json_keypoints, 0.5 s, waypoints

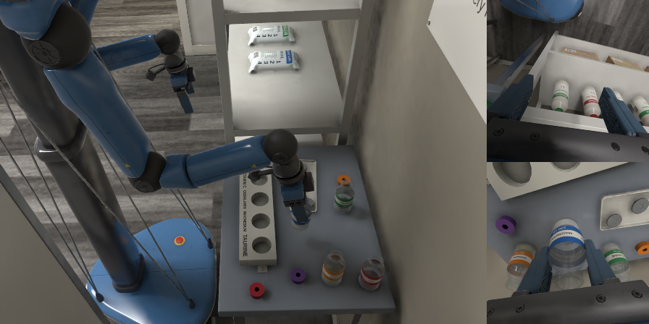R 528 -268 119, 26 -3 -97, 12 99 0, 47. L 222 229 93, 15 0 -99, 0 100 0, 94. Base. Camera 390 -888 962, 0 68 -73, 100 -5 -4
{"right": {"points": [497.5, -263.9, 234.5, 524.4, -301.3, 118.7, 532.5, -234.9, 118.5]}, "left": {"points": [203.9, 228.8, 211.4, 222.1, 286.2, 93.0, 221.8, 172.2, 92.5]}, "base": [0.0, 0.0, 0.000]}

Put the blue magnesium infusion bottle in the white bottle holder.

{"right": {"points": [404.0, -234.3, 227.9, 430.9, -266.7, 112.0, 437.8, -210.1, 111.8]}, "left": {"points": [204.0, 228.8, 211.4, 222.3, 286.2, 92.9, 221.9, 172.2, 92.5]}, "base": [-0.5, 0.3, 0.000]}
